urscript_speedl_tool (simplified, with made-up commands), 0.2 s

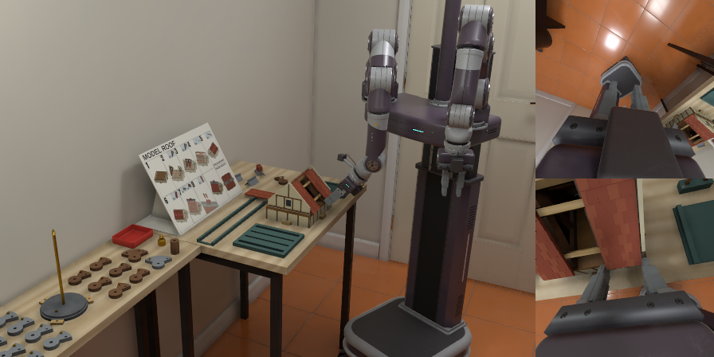R 235 893 2034, -59 75 31, 45 -1 89, 57. L 528 690 1624, 1 100 3, -99 1 15, 28. Base. Camera 948, 0 37 93, 100 0 0

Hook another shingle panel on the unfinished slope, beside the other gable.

right: speedl(in_tool([-0.005, 0.000, 0.008, 0.00, -0.04, 0.01]), a=5)
right: rq_move(128)
left: speedl(in_tool([0.000, 0.000, 0.000, 0.00, 0.00, 0.00]), a=5)
left: rq_move(178)
set_base([0.000, 0.000, 0.00])
